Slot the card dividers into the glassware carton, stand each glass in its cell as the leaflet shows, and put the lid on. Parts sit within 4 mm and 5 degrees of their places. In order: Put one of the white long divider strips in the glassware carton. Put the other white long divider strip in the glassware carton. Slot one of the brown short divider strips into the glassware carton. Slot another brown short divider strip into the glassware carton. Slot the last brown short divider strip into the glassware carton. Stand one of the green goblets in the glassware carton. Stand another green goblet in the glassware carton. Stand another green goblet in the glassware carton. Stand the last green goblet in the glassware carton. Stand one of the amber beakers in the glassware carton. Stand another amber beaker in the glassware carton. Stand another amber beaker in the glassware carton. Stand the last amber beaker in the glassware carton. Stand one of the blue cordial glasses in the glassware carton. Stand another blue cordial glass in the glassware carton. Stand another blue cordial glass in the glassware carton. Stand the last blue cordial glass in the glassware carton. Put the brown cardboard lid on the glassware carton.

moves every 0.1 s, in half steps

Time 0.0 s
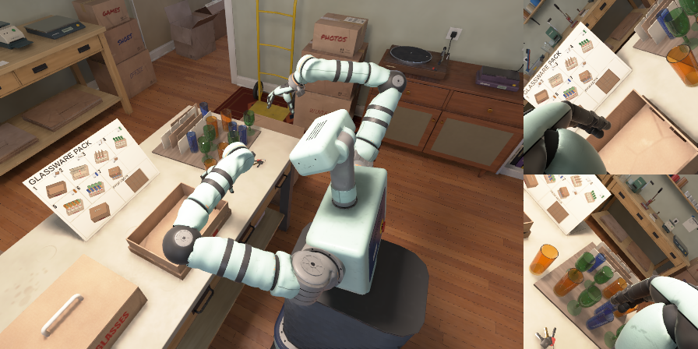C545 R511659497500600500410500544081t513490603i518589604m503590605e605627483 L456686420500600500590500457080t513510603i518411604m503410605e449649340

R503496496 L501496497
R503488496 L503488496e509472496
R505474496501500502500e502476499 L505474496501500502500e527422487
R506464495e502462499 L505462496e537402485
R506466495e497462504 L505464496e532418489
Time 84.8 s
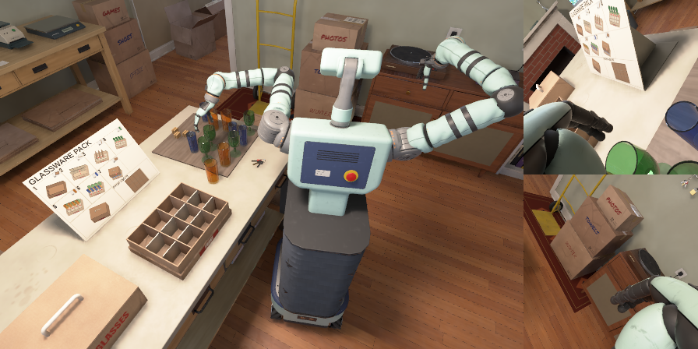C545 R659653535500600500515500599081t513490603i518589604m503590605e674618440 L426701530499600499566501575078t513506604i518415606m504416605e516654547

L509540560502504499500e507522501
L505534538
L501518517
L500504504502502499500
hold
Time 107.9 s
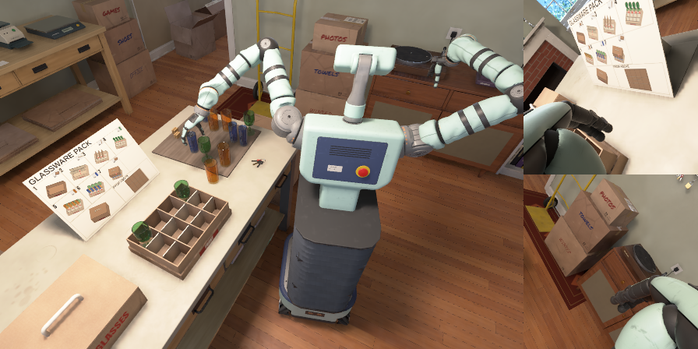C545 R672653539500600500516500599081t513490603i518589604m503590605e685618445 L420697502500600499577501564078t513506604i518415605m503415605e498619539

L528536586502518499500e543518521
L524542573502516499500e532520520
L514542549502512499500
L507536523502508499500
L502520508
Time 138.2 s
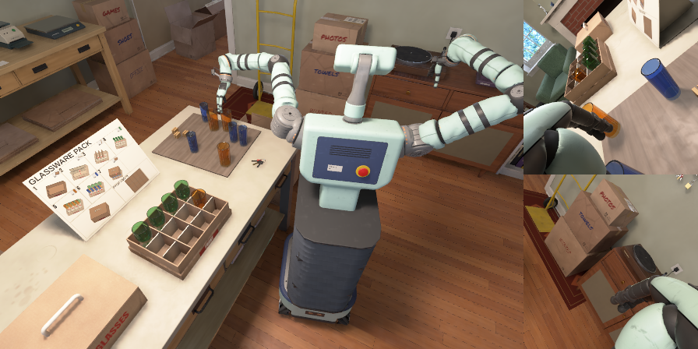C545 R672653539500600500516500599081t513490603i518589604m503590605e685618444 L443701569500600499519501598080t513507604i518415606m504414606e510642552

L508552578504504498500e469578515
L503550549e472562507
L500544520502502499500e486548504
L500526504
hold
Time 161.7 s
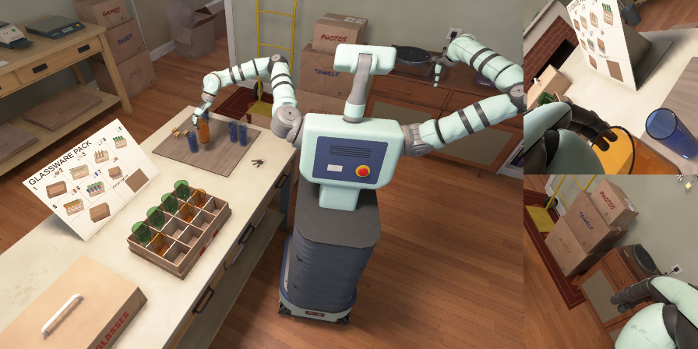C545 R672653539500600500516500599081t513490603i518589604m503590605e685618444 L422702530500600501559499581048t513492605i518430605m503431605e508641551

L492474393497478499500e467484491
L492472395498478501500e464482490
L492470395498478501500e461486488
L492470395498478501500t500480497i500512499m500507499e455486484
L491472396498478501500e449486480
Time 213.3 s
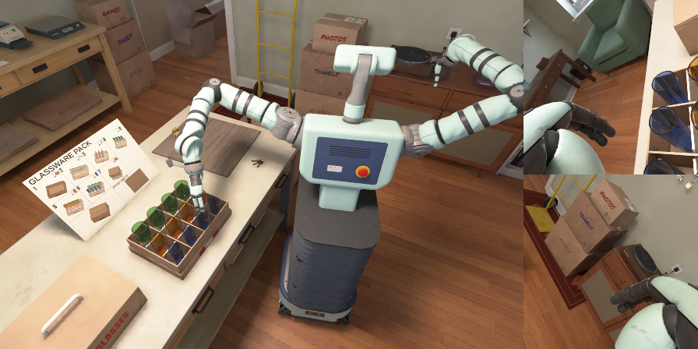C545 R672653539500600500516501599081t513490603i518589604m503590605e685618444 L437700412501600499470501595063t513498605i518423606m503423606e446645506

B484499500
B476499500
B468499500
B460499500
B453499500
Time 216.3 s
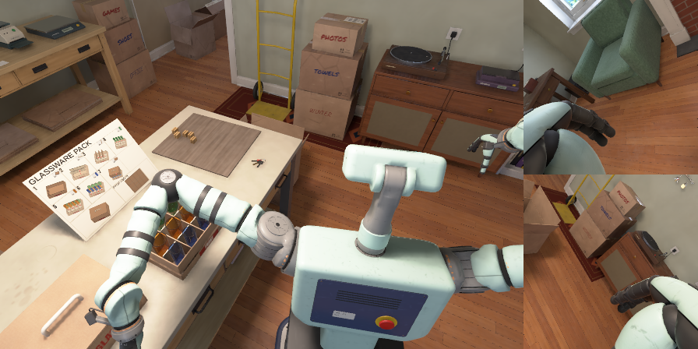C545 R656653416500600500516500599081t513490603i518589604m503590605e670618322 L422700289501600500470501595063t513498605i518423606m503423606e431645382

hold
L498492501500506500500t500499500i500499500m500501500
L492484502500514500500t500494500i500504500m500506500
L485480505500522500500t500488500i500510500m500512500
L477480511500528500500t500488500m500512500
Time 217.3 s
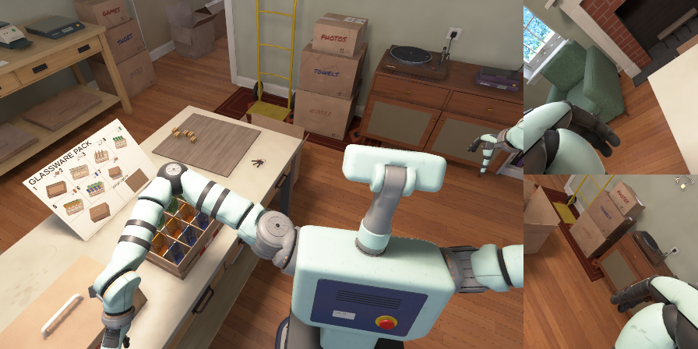C545 R656653416500600500516500599081t513490603i518589604m503590605e670618322 L410696295501600500513500599033t513484605i518438606m503439606e434643388

L461502516500534500500t500499500i500502500m500500499
L462502518500536500500t500499500
L460502519501536502500i500499500m500499500
L462500518501536502500
L462502518501536502500
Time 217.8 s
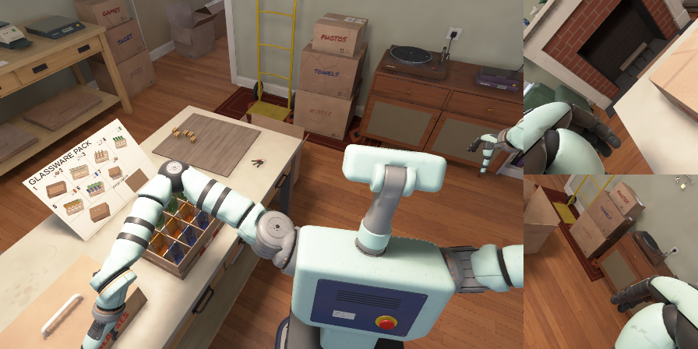C545 R656653416500600500516500599081t513490603i518589604m503590605e670618322 L399697301500600499546500589030t513482605i518440606m503439605e435641388

L462502518501536502500
L462502518502534499500
L462502518502534499500
L462502518501536502500
L461500516501536502500
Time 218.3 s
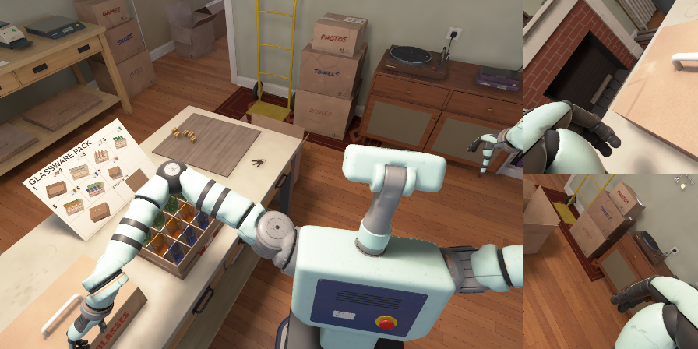C545 R656653416500600500516500599081t513490603i518589604m503590605e670618322 L388698306500600499573500568030t513482605i518439605m503439605e434641386

L462500518501536502500
L464502517501536502500
L464502517501534502500
L462502518500534500500
L461502516502536499500
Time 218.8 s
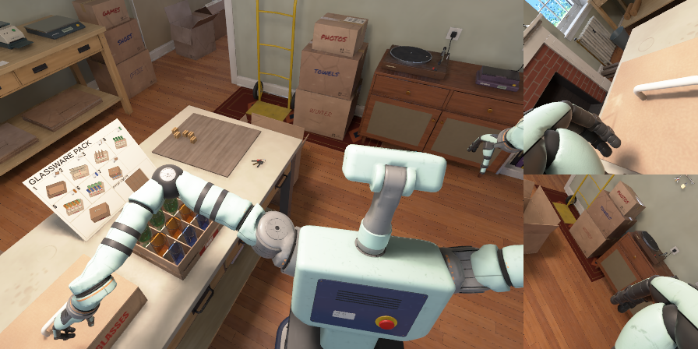C545 R656653416500600500516500599081t513490603i518589604m503590605e670618322 L379699311500600499590500543030t513482605i518439605m503439605e432641382

L462502518503536501500
L462500518501536502500
L462500518501536502500
L462502518501534502500
L464502517500534500500
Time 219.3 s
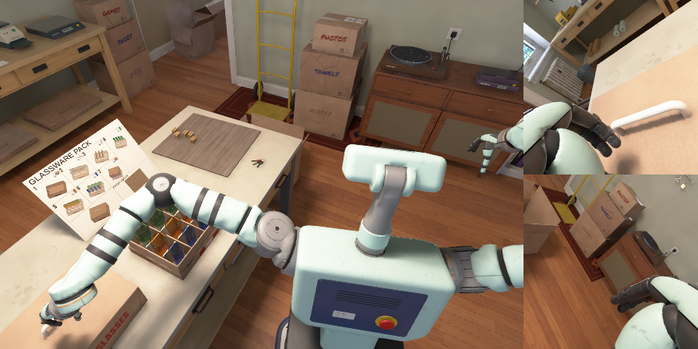C545 R656653416500600500516500599081t513490603i518589604m503590605e670618322 L367700318500600500600500507030t513482605i518439605m503439605e430642375

L462502518500536500500
L461502516503536501500
L463502515503534501500
L466508516501534502500
L469512515501532502500
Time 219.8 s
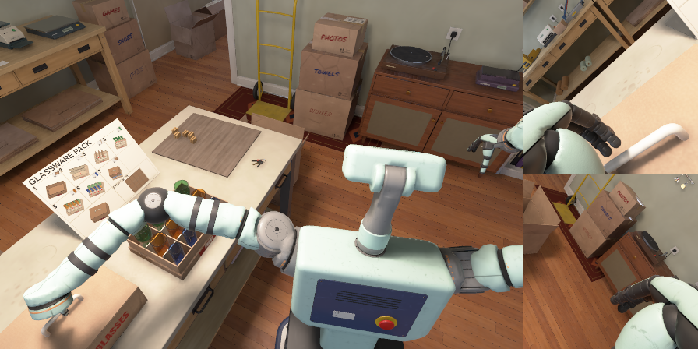C545 R656653416500600500516500599081t513490603i518589604m503590605e670618322 L356702323501600500596499473030t513482605i518439605m503439605e427644364

L477512511501526502500
L485508505501518502500
L494502501
hold
hold
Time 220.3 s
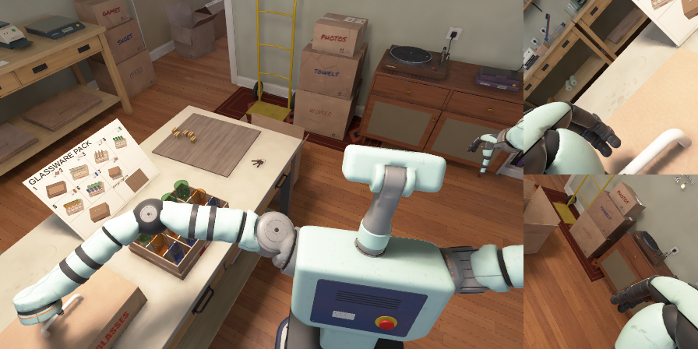C545 R656653416500600500516500599081t513490603i518589604m503590605e670618322 L352705325500600500591500459030t513482605i518439605m503439605e426647358

L501520502500502500500t500497500i500503500m500502500
L499540503t500495500i500505500m500504500
L500532500t500495500i500505500m500504500
L501516497t500495500i500505500m500505500
Lt500496500i500505500m500504500
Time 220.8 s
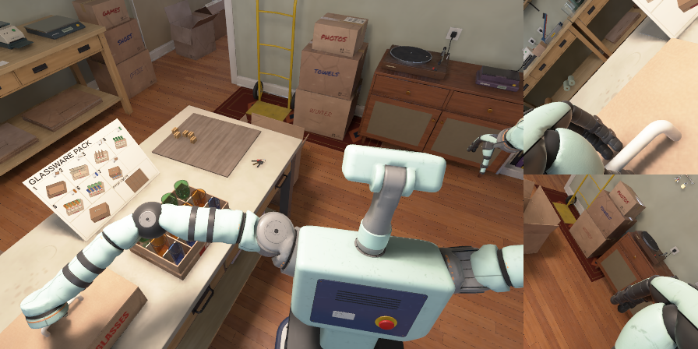C545 R656653416500600500516500599081t513490603i518589604m503590605e670618322 L352712326500600500591500458021t513477605i518444605m503443605e426648357

Lt500496500i500505500m500504500
Lt500496500i500506500m500505500
Lt499496500i500506500
Lt499495500i500506500m500505500
Lt499500500i500506500m500505500
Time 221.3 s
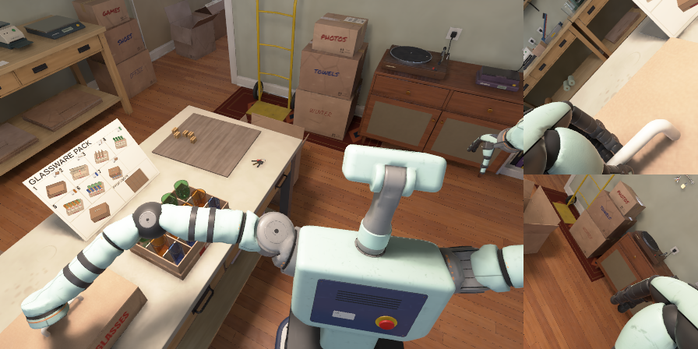C545 R656653416500600500516500599081t513490603i518589604m503590605e670618322 L352712326500600500591500458009t513472605i518452606m503450605e426648357

Li500501499m500505500
Lt500497499i500504499m500500499
Lt501491498i500505498m500500499
Lt501486496i499507498m500500499
Li499508497m500502499
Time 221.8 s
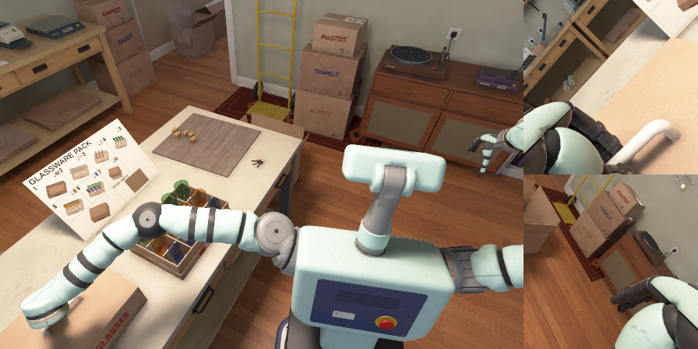C545 R656653416500600500516500599081t513490603i518589604m503590605e670618322 L352712326500600500591500458007t513472605i518454606m503451605e426648357

Lm500503499
hold
hold
hold
L502482499
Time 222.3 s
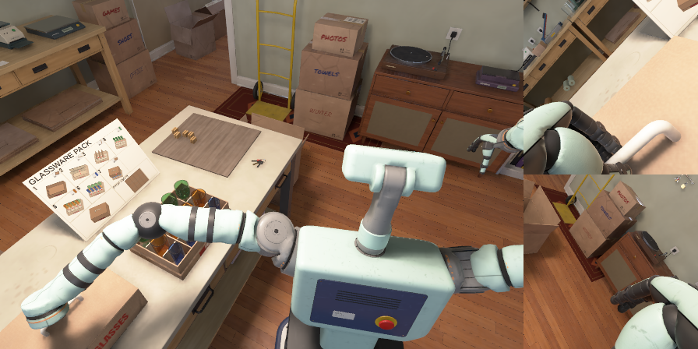C545 R656653416500600500516500599081t513490603i518589604m503590605e670618322 L352712326500600500591500458005t512471605i518454606m503451605e426648357

L505470502
L508456507
L511442515
L520430528499500498500
L528422540
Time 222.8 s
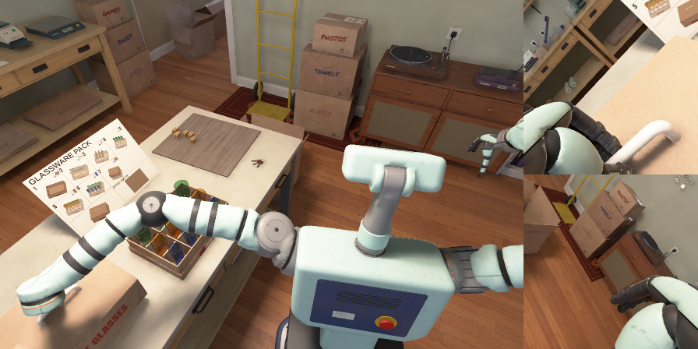C545 R656653416500600500516500599081t513490603i518589604m503590605e670618322 L354700330501600500591499459005t512471605i518454606m503451605e427644365

L534416548499500498500
L536412554498500496500
L537410555498500496500
L536412554
L537424555498500496500
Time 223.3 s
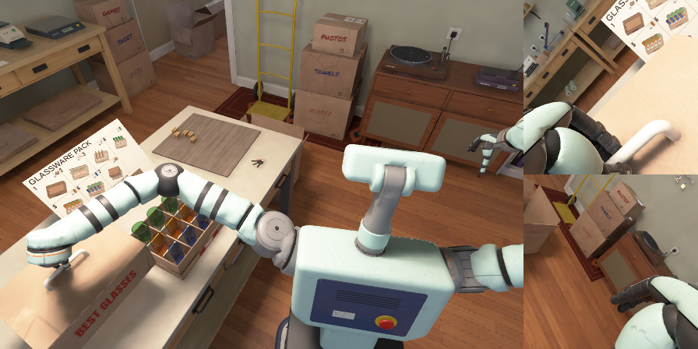C545 R656653416500600500516500599081t513490603i518589604m503590605e670618322 L364677345502600498591497459005t512471605i518454606m503451605e434638384

L541438558
L546456569498500496500
L551472580498502496500t503490497
L556484586497502495500
L557488588497500495500
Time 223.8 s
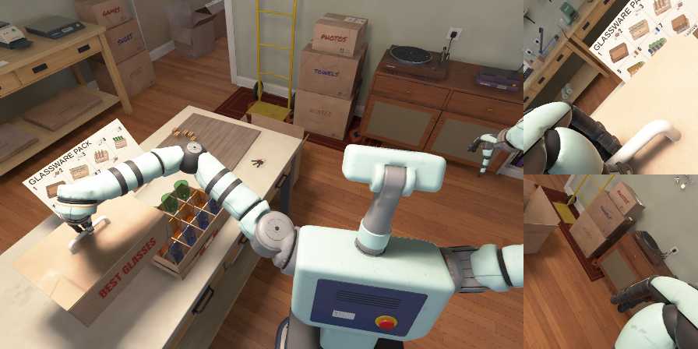C545 R656653416500600500516500599081t513490603i518589604m503590605e670618322 L377667365504600495591494458005t513471605i518454606m503451605e447636402

L558490590496500495500
L557490588496500495500
L558488590497500495500
L560488589497500495500
L558490590
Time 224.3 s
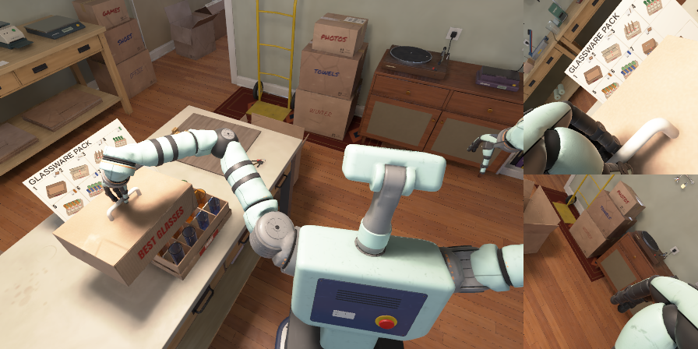C545 R656653416500600500516500599081t513490603i518589604m503590605e670618321 L393665390507599491591489459005t513471605i518454606m503452605e467639420

L557492588498500496500
L556494586497500495500
L552496582497500495500
L542504566t500489497e553522519
L534510553498500496500
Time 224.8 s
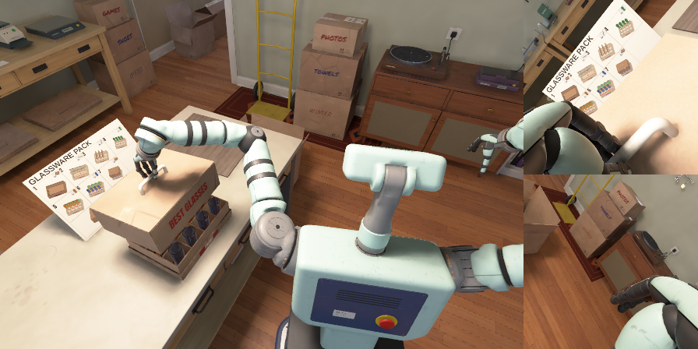C545 R656653416500600500516500599081t513490603i518589604m503590605e670618321 L406665412510599489590486459005t513471605i518454606m503452605e486643428

L523514535
L514516520
L506508508
hold
hold
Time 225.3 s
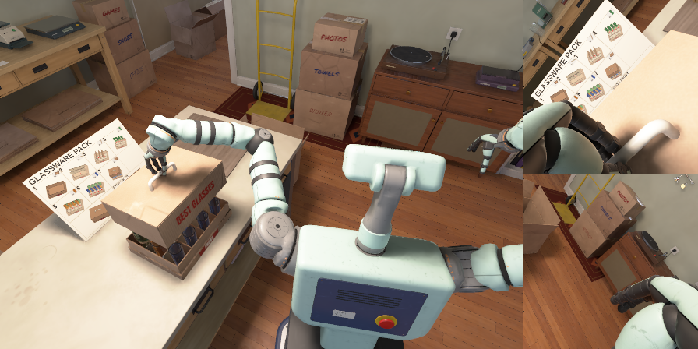C545 R656653416500600500516500599081t513490603i518589604m503590605e670618321 L411669420511599488590485460005t512471605i518454606m503452605e491647429

hold
hold
hold
L498498496
hold
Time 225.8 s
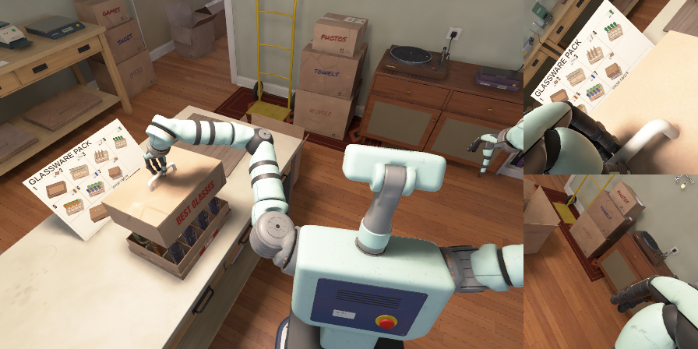C545 R656653416500600500516500599081t513490603i518589604m503590605e670618321 L411669419512599488590485460005t512471605i518454606m503452605e491647429

hold
hold
L501532497
L502564495500496500500
L501568497
L499560498
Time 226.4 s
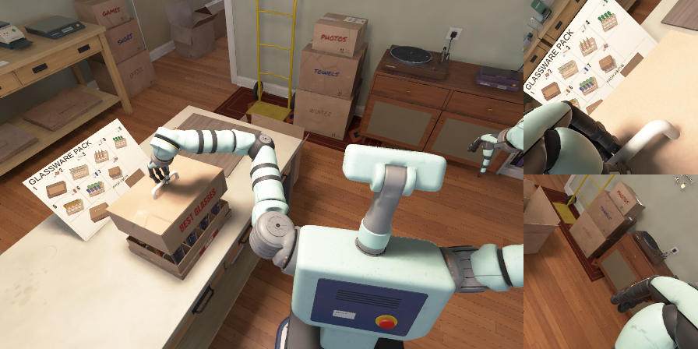C545 R656653416500600500516500599081t513490603i518589604m503590605e670618321 L411680419512599488591485461005t512471605i518454606m503452605e492654431

L498546496
L500532496
L497514488
L491502482
L492500484
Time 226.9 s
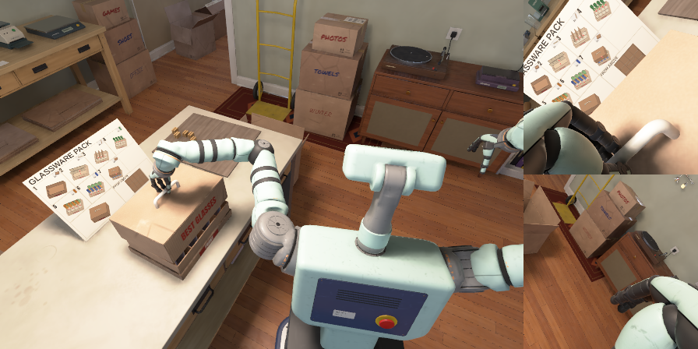C545 R656653416500600500516500599081t513490603i518589604m503590605e670618321 L410688418512599488591485461005t512471605i518454606m503452605e491659431

L496504491502500499500
L499510494504500498500
L502514495
L507508497
L515500495
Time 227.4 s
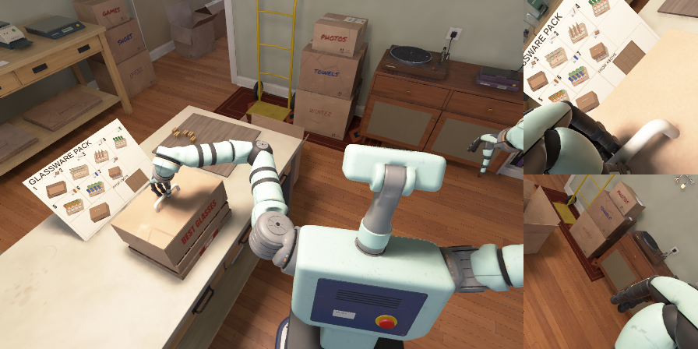C545 R656653416500600500516500599081t513490603i518589604m503590605e670618321 L410692416512599490591485461005t512471605i518454606m503452605e491661431

L514498493t502489496
L513498494
L514504493504500505500
L515508490507500510500
L514508491505500511500
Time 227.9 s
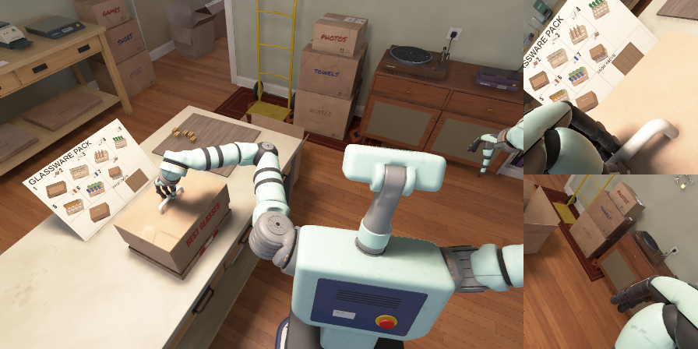C545 R656653416500600500516500599081t513490603i518589604m503590605e670618321 L414694415508599493591489461005t512471604i518454606m503452605e496663432

L510506493504500509500
L505502496
hold
hold
L497506499
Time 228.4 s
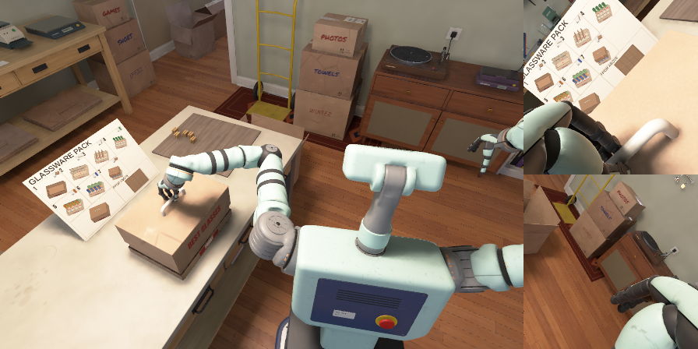C545 R656653416500600500516500599081t513490603i518589604m503590605e670618321 L415695414504600495592494460005t512471604i518454606m503452605e498665432

L497518499
L497524499
L499528498
L499524498
L501516497
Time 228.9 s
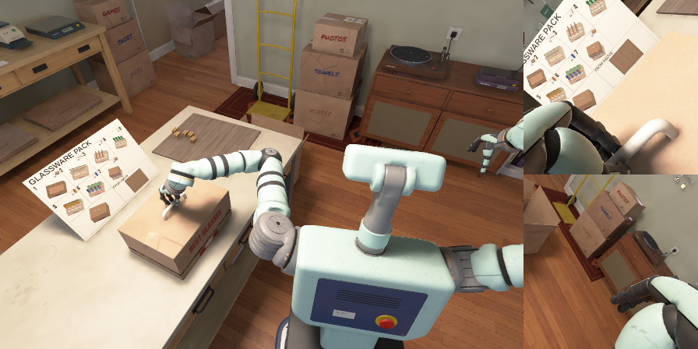C545 R656653416500600500516500599081t513490603i518589604m503590605e670618321 L415702414504600494592494460005t512471604i518454606m503452605e498669432

L501508497
L499504498
L499500498
hold
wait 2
L499500498t501493498i500506498
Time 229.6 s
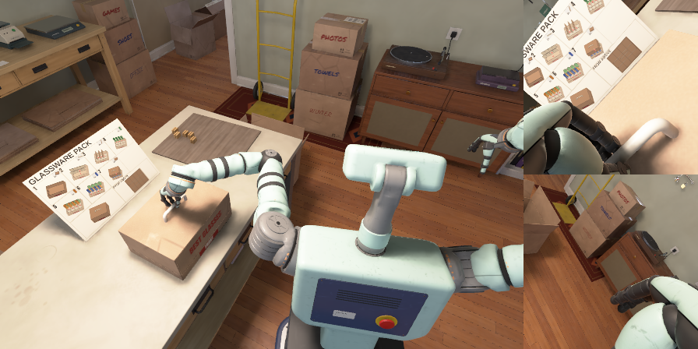C545 R656653416500600500516500599081t513490603i518589604m503590605e670618321 L415704414504600494592494460004t512470604i518454606m503452605e499671432

Lt500498499i500502499m500501499
Lt500501500i500499500m500499500
Lt500502500i500498500m500498500
Lt500502500i500497500m500497500
L501492497t500502500i500497500m500497500
L501476497t500505500i500493500m500494500
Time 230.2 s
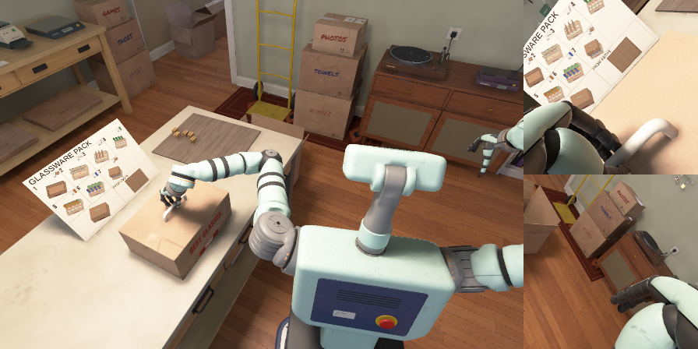C545 R656653416500600500516500599081t513490603i518589604m503590605e670618321 L415703414504600494592494460011t512473604i518451606m503449605e499671432

L506458493t500510500i500487500m500489501
L521438483t500515500i500482499m500485500
L539424475t500518500i500481499m500483500
L555424467t501517500i500484500m500484500
L562434462t501511500
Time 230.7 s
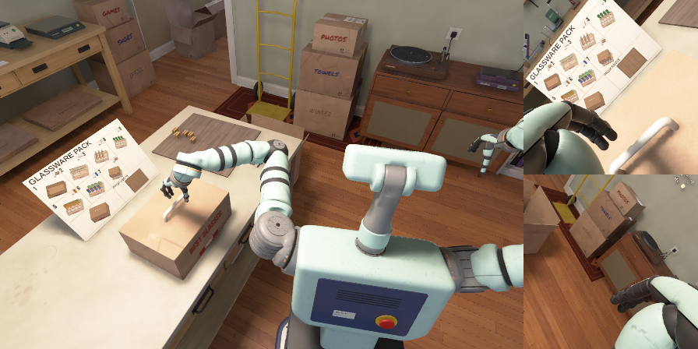C545 R656653416500600500516500599081t513490603i518589604m503590605e670618321 L425686408504600495592494460054t513494605i518427605m503427605e503660432

L554456465
L541478474t500502500e525496497
L520492486
L505498496
hold
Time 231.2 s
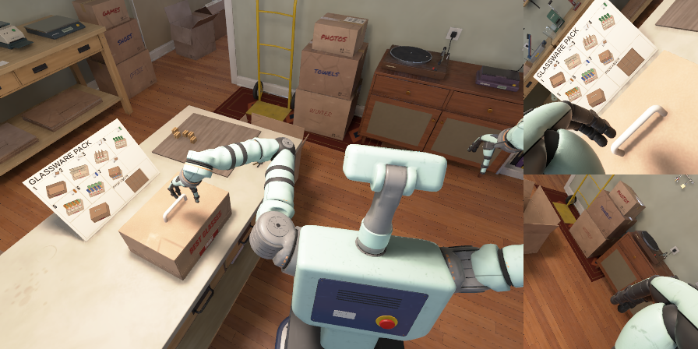C545 R656653416500600500516500599081t513490603i518589604m503590605e670618321 L432682404504600495592494460060t513497605i518425606m503424605e508657431

hold
hold
hold
hold
hold
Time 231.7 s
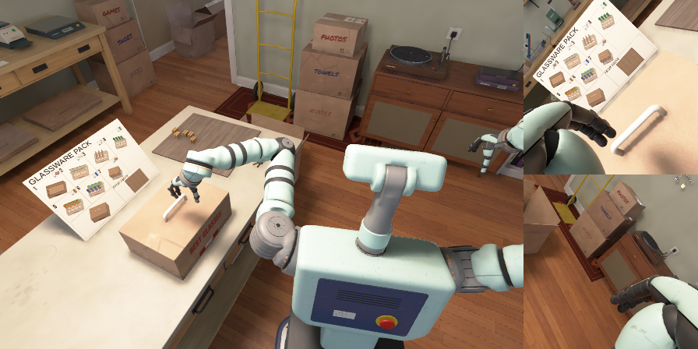C545 R656653416500600500516500599081t513490603i518589604m503590605e670618321 L432682404504600494592494460060t513497605i518425606m503424605e508657431

hold
hold
hold
hold
hold
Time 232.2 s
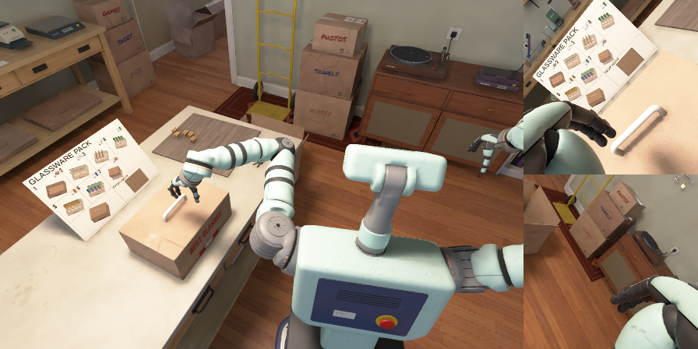C545 R656653416500600500516500599081t513490603i518589604m503590605e670618321 L432682404504600494592494460060t513497605i518425606m503424605e508657431

done
